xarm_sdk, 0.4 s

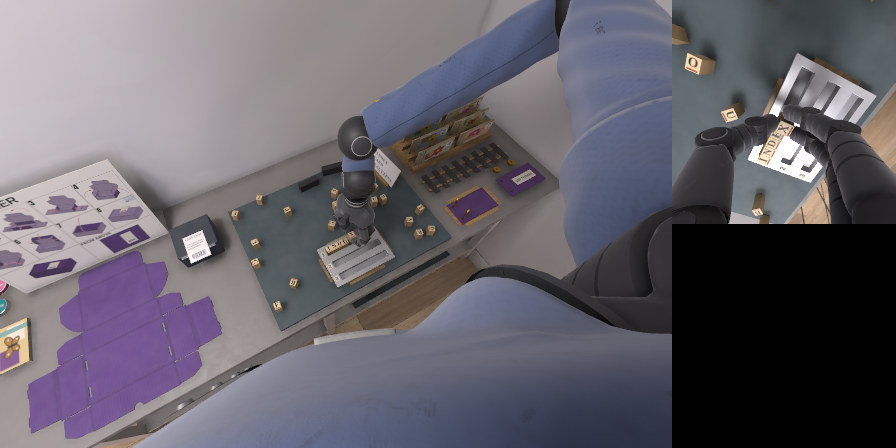R 511 -214 75, 0 0 -100, -85 -53 0, 8, tips 0 -18 176, 15 8 177, -15 17 178. Head -19 60. Camera 119 -28 897, 46 -16 -87, -33 -95 0
arm.set_servo_cartesian([510.7, -214.0, 75.3, -179.8, 0.0, -58.2])
arm.set_gripper_position(46)
arm.move_thumb(0.0, -18.2, 175.8)
arm.move_index(15.2, 7.6, 176.9)
arm.move_middle(-15.2, 17.3, 178.0)
head.move(-19.0, 60.5)

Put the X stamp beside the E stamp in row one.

arm.set_servo_cartesian([510.7, -210.0, 66.2, -182.2, 1.0, -56.4])
arm.set_gripper_position(0)
arm.move_thumb(0.0, -15.5, 175.0)
arm.move_middle(-15.2, 13.1, 176.9)
head.move(-19.0, 60.3)
